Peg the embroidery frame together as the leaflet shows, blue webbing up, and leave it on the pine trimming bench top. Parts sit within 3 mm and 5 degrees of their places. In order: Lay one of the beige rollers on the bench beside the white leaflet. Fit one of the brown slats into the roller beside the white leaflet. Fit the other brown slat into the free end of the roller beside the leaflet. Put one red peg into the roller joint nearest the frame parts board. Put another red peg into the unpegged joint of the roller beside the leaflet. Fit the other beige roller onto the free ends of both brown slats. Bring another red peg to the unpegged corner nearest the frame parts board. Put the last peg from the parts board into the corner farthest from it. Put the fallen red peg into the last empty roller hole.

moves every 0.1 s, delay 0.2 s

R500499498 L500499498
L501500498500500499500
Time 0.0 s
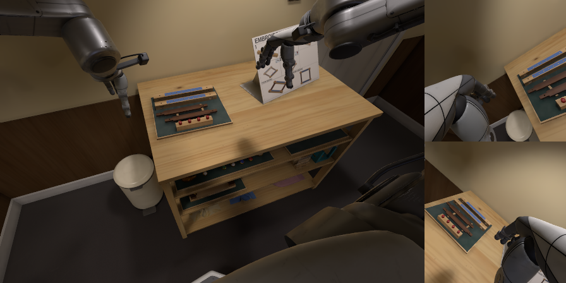C549 R547576384500600500454500589104t509490633i525612635m507613635r489613631e613485303 L437592374500600500546500411104t509510633i525388635m506387635r489387631e396507289 E472550

L506502498500498495500
L515505496500496487500e496509501
L526507495500493479500e492513500
L535505495500489470500e489519500
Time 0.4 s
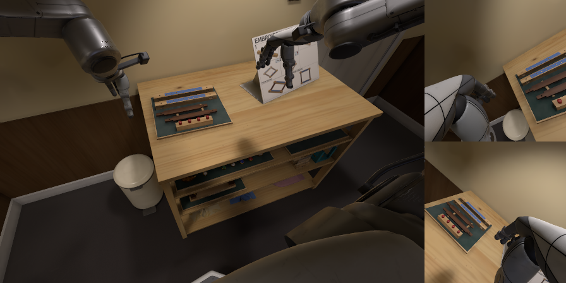C549 R547576384500600500454500589104t509490633i525612635m507613635r489613631e613485303 L441593373509600500548495413104t509510633i525388635m506387635r489387631e395509289 E472550

L543501496499485462500e486524499
L547493498497480454500e483530498
L546482502495475447500e480536496
L538469509492470440500e478540493
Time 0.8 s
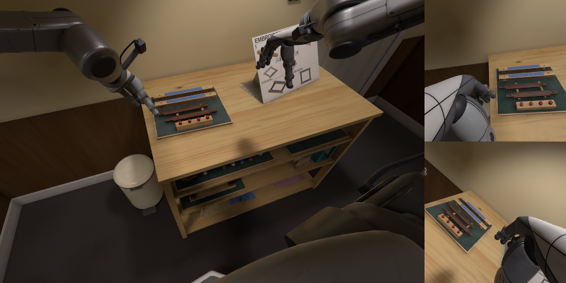C549 R547576384500600500454500589104t509490633i525612635m507613635r489613631e613485303 L462593372560580505556463426104t509510633i525388635m506387635r489387631e390518288 E472550

L523457517488464435500e477544490
L501450525485460430500e476546486
L473449533481456426500e477549483
L442456538478454423500e477552478
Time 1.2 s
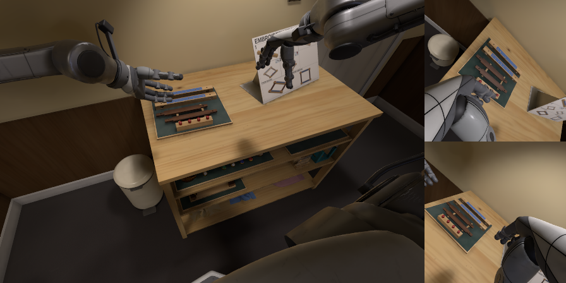C549 R547577384500600500454500589104t509490633i525612635m507613635r489613631e613486303 L474573381591506542523411462104t509510633i525388635m506387635r489387631e380534284 E472550

L413471537477452421500
L392490530476452421500
L382506519478454423500
L381519508480456426500
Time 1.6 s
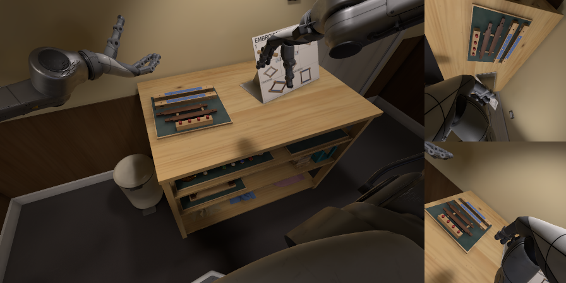C549 R547576384500600500454500589104t509490633i525612635m507613635r489613631e613485303 L436558400512464593435427480104t509510633i525388635m506387635r489387631e371552274 E472550

L388530496482458429500
L399542484484459432500
L411551474485460436500
L426557466486462440500
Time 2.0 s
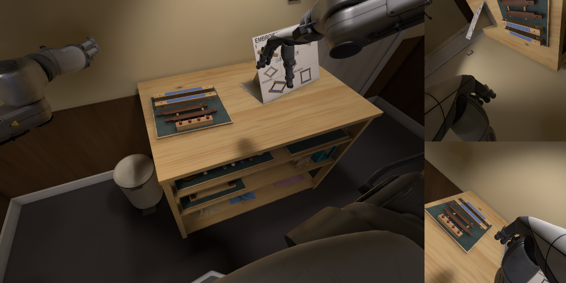C549 R548576384500600500454500589104t509490633i525612635m507613635r489613631e613485303 L385573400442523578420504440104t509510633i525388635m506387635r489387631e366565264 E472550

L442558460486464445500
L457555458487466451500
L471550459488469457500
L481544461488473462500
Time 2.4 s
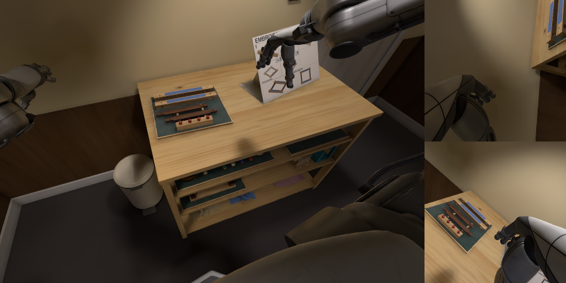C549 R548576384500600500454500589104t509490633i525612635m507613635r489613631e613485303 L359601383458583536482531407104t509510633i525388635m506387635r489387631e363574254 E472550

L488536464489477468500
L494527470491481475500
L498519476492486481500
L499513483494490487500
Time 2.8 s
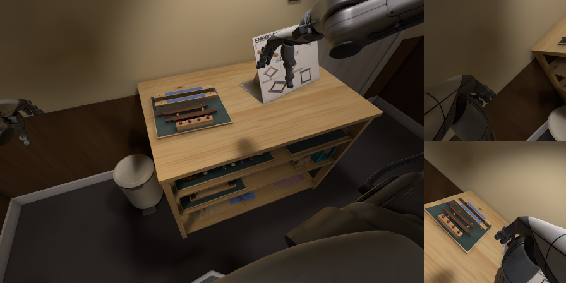C548 R548576384500600500454500589104t509490633i525612635m507613635r489613631e613485303 L355618367496599513528513405104t509510633i525388635m506387635r489387631e362579248 E472550

L500507490497494493500
L500502495499498497500
L500499498
hold
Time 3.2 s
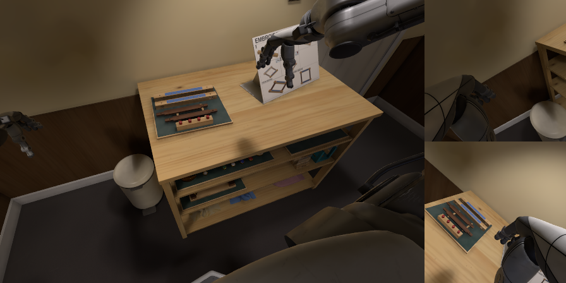C548 R548576384500600500454500589104t509490633i525612635m507613635r489613631e613485303 L355622362509599507539503408104t509510633i525388635m506387635r489387631e362580246 E472550

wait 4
L500498498
hold
hold
hold
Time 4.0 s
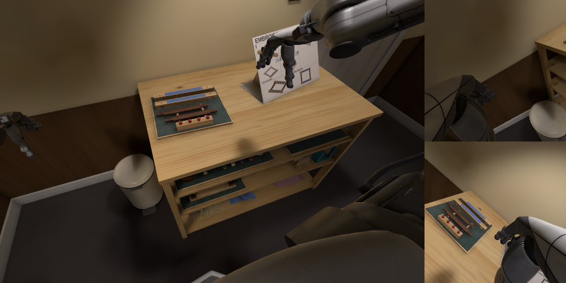C549 R548576384500600500454500589104t509490633i525612635m507613635r489613631e613485303 L355622362509599507538503408104t509510633i525388635m506387635r489387631e361580246 E472550

B500498500
B501493499
B503485497
B505477496
B506468495
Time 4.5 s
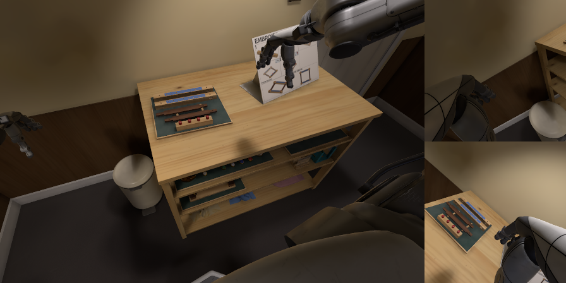C548 R548576385500600500454500589104t509490633i525612635m507613635r489613631e615485304 L355622362509599507538503408104t509510633i525388635m506387635r489387631e363580247 E472550

B507461494
L503498500 B509454493
B510448492
B511443491
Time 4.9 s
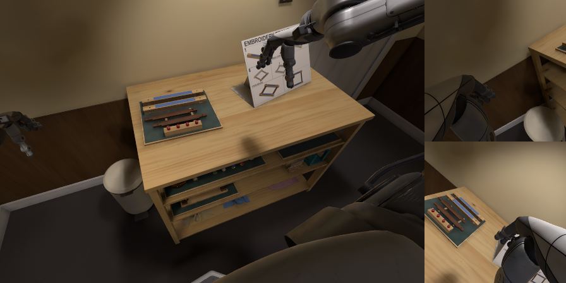C548 R548576385500600500454500589104t509490633i525612635m507613635r489613631e616485305 L355622362509599507538503408104t509510633i525388635m506387635r489387631e364580248 E472550

B511439490
B511436489
B512433489
B513432489
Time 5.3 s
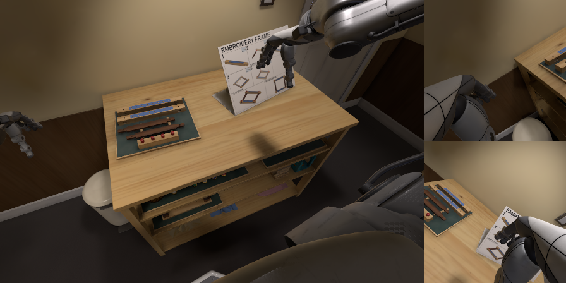C548 R548576385500600500454500589104t509490633i525612635m507613635r489613631e617485305 L355622362509599507538503408104t509510633i525388635m506387635r489387631e365580249 E472550

B513432489
B512433489
B512435489
R500498497 B511438490
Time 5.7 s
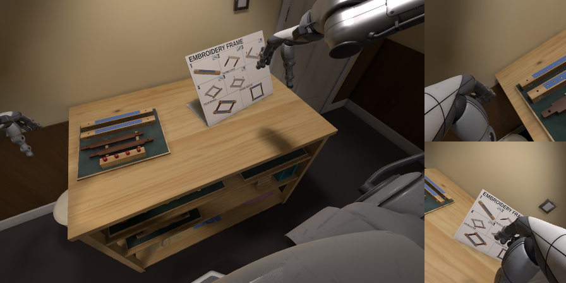C549 R548576384500600500454500589104t509490633i525612635m507613635r489613631e617485305 L355622362509599507538503408104t509510633i525388635m506387635r489387631e364580248 E472550

B511442491
B510447491
B509453492
B508459494
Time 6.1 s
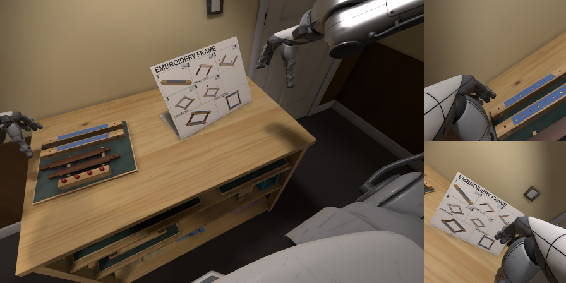C549 R547576384500600500454500589104t509490633i525612635m507613635r489613631e615485304 L355621362508599507538503408104t509510633i525388635m506387635r489387631e363580248 E472550

B506466495
B505474495
B503483497
B502491499
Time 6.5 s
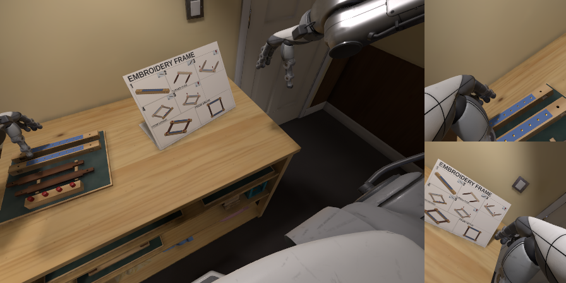C549 R547576384500600500454500589104t509490633i525612635m507613635r489613631e614485303 L355622361508599507538503408104t509510633i525388635m506387635r489387631e362580246 E472550

hold
hold
hold
hold
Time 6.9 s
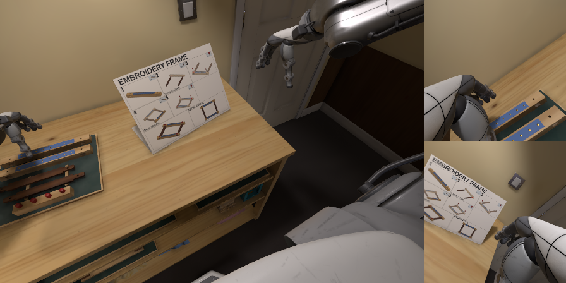C549 R547576384500600500454500589104t509490633i525612635m507613635r489613631e613485303 L355622362509599507538503408104t509510633i525388635m506387635r489387631e361580245 E472550

hold
E508501
E531504
E564509
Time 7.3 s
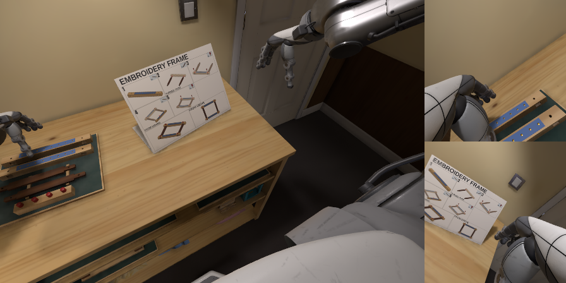C549 R548576384500600500454500589104t509490633i525612635m507613635r489613631e613485303 L355622362509599507538503408104t509510633i525388635m506387635r489387631e361580246 E472550

E595513
E614515
E616515
E599513
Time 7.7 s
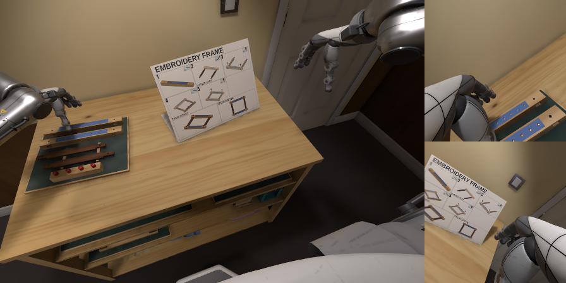C551 R589575366500600500481500598104t509490633i525612635m507613635r489613631e629484269 L398621399510599504511503401104t509510633i525388635m506387635r489387631e371579285 E489552

L499499499 E566509
hold
hold
hold
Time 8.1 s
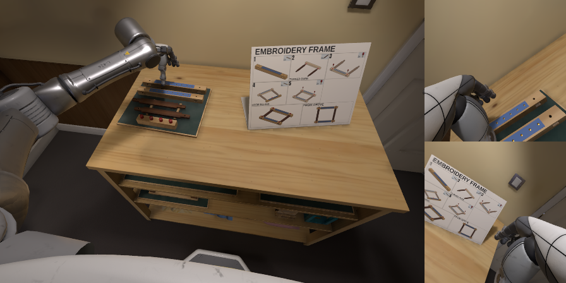C554 R633575322500600500521500598104t509490633i525612635m507613635r489613631e632483218 L470620427511599500471503404104t509510633i525388635m506387635r489387631e401578333 E512555

hold
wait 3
Ri499500500m500497500
Ri497500500m499479497r499486501
Ri494500500m499449481r499458493
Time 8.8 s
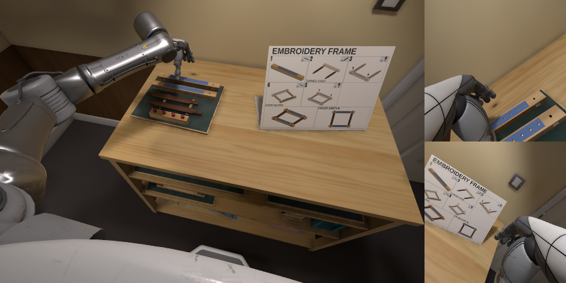C554 R636574319500600500523500597104t509490633i525612635m507612635r489613631e632483214 L476620428511599500468503405104t509510633i525388635m506387635r489387631e404578336 E513555

Ri493500499m500441454r500435464
Rm501460451r501449445
Rm501485466r502474453
hold
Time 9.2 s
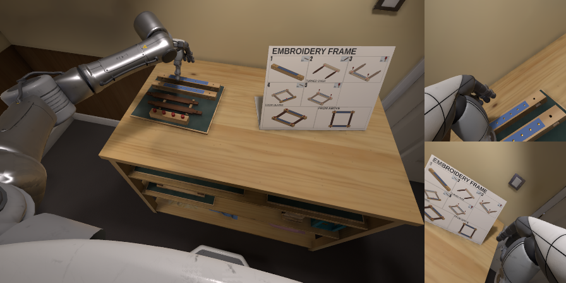C554 R636574319500600500523500597075t509490633i517612634m506549594r488547598e632483214 L476620428511599500468503405104t509510633i525388635m506387635r489387631e404578336 E513555

Rm500499496r501499493
Rr500501495
hold
Re509511498
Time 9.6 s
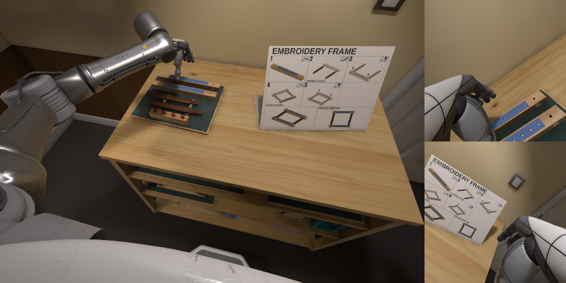C554 R636574319500600500523500597073t509490633i517612634m506547581r490543574e632483214 L476620428511599500468503405104t509510633i525388635m506387635r489387631e404578336 E513555

Re518523492
Re521528491
Re520530492
R499500499500499500500t501505501i500491502e517527496 L499502499t500497501i500503501m500503500r500503500
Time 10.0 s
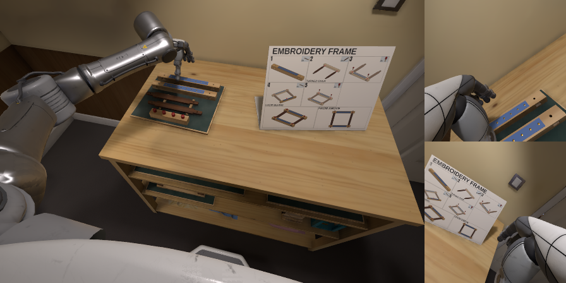C554 R636575319500600500524500597073t509490633i517612634m506547580r489544571e637491211 L476620428511599500468503405104t509510633i525388635m506387635r489387631e404578336 E513555

R497503500500497500500t501508501i499488502e512519500 L498507499t501494501i500506501m500507500r500507500
R496507501500494499500t502511500i500486501 L496515500t501491500i500509500m500510500r500510500
R494513504500489499500t502511500i500489500 L494525500t502490500i500510500m500511500r500510500
R493518506500486500500t502510500i500490500 L494530500t502491499i500509499m500511500r500510500
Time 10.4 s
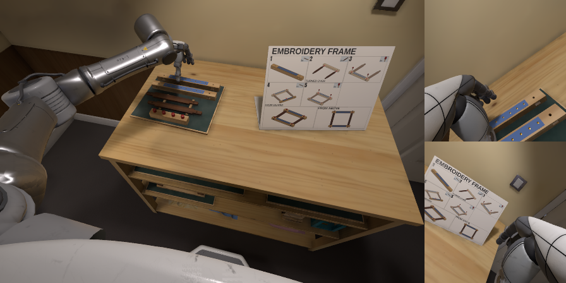C554 R635576320500600500519500598059t510498634i516600636m506547580r489544571e642499210 L475624428511599500468503405093t510504634i525395636m506394635r489394631e404580336 E513555

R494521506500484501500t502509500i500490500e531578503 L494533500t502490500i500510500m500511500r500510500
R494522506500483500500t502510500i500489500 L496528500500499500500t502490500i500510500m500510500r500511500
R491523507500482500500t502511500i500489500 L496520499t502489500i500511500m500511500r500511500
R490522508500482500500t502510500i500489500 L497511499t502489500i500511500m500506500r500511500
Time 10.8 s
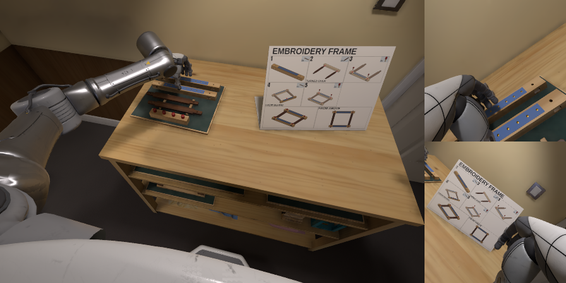C554 R632585323500600500495500600040t512510634i517587636m506547580r489544571e653525211 L473637428511599499469503405068t512491634i525407636m506408635r489407631e406586333 E513555

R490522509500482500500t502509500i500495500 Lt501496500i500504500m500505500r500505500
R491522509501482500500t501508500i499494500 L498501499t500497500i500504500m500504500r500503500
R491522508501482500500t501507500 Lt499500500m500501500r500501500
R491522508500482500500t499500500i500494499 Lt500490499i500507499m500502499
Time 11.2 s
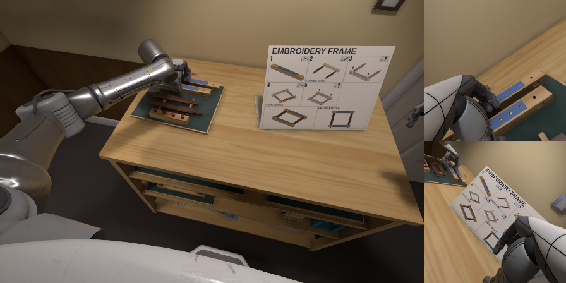C554 R629596327500600500468500595024t514522634i516578636m506547580r489544571e656542218 L472641428511599499469503405051t513483634i525416636m506416635r489416631e406587333 E513555

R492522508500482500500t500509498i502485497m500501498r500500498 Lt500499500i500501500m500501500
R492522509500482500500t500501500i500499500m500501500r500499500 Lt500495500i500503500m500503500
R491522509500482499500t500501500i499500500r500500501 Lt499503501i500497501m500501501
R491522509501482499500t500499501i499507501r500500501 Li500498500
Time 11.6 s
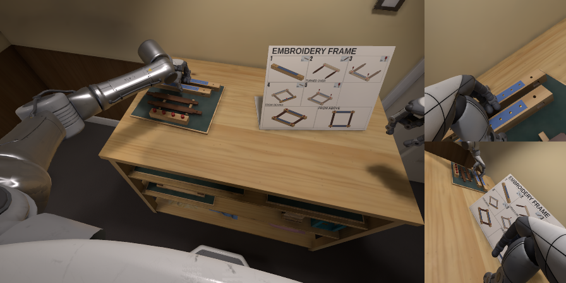C554 R625606332499600499443500582012t515529633i517567634m507547579r489543570e656555226 L472641428511599499469503405044t514479634i525420635m506418635r489417631e406587332 E513555

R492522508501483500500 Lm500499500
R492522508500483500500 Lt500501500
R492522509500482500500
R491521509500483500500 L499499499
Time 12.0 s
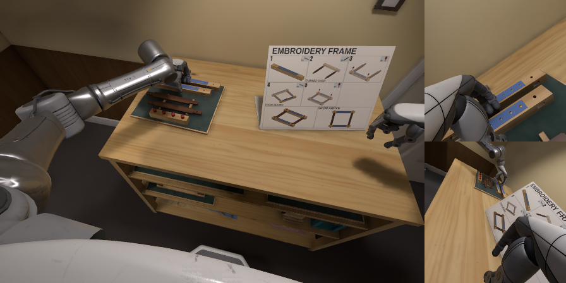C554 R622617336500600500423500563017t515528634i516573635m507548580r489543571e654565235 L472641428511599500469503405046t513480634i525418635m506418635r489417631e406587332 E513555

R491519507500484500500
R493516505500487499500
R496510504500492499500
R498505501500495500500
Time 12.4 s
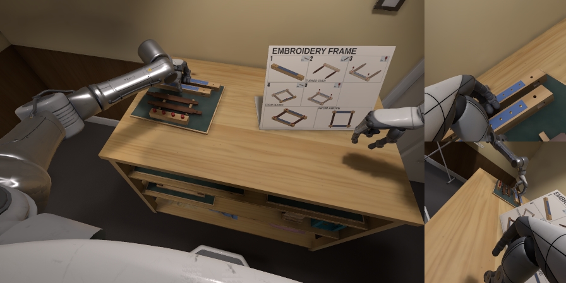C554 R619626339500600500410500543017t515528634i516573635m507548580r489543571e651573245 L472641428511599499469503405047t513481634i525418635m506418635r489417631e406587332 E513555

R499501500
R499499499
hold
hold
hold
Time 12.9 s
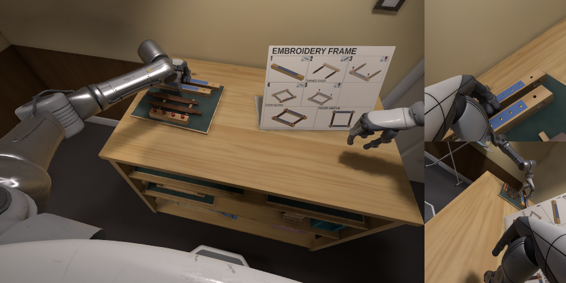C554 R618627340500600500408500539017t515528634i516573635m507548580r489543571e650574247 L472641428511599499469503405047t513481634i525418635m506418635r489417631e406587332 E513555

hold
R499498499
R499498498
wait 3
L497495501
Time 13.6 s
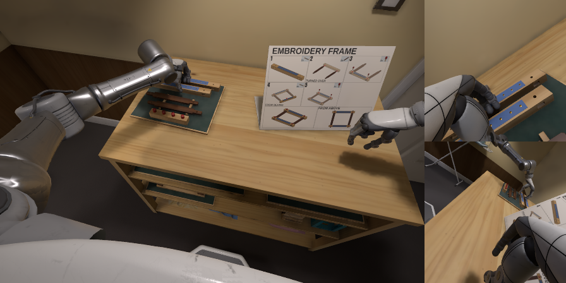C554 R618627340500600500408500539017t515528634i516573635m507548580r489543571e650574246 L472641428511599499469503405047t513481634i525418635m506418635r489417631e406587332 E513555

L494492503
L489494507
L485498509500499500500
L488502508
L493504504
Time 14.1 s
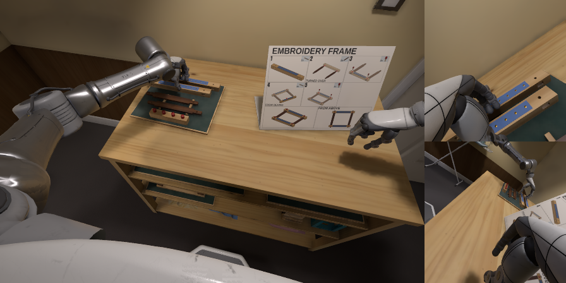C554 R618627340500600500408500539017t515528634i516573635m507548580r489543571e650574246 L469639431511599499469503405047t513481634i525418635m506418635r489417631e405585333 E513555

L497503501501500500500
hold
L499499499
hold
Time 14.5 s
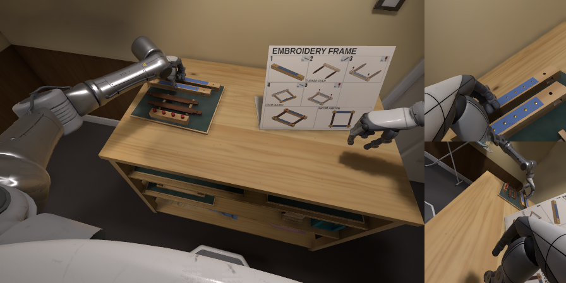C554 R618627340500600500408500539017t515528634i516573635m507548580r489543571e650574246 L466640433511599500470503405047t513481634i525418635m506418635r489417631e406586333 E513555

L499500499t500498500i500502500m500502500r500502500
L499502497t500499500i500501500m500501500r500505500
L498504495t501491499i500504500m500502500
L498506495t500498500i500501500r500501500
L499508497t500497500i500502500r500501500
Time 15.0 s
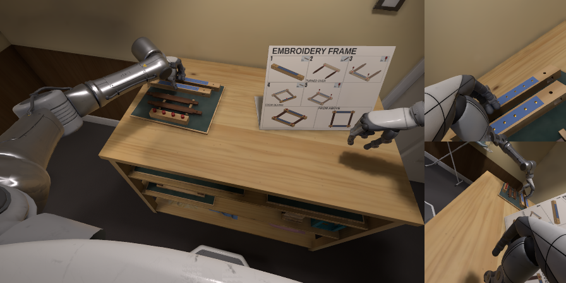C554 R618627340500600500408500539017t515528634i516573635m507548580r489543571e650574246 L466641432511599500470503405044t514479634i525419635m506419635r489420631e405586332 E513555

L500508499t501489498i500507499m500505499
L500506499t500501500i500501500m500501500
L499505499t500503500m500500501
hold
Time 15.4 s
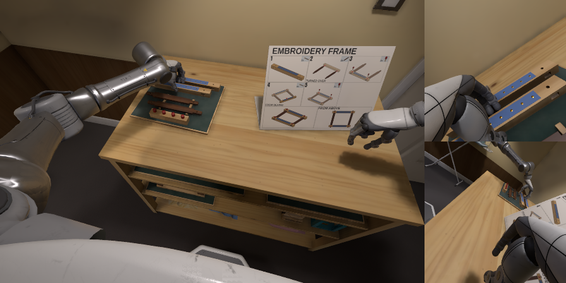C554 R618627340500600500408500539017t515528634i516573635m507548580r489543571e650574247 L466644432511599500470504405031t515471633i525424635m506423634r489422631e406588332 E513555

hold
Lm500497501
Lt500499500i500501500m500499501r500502500
L499504498498499501500t501495500i500505500m500503501r500505500
L498506498t501492500i500508500r500505500
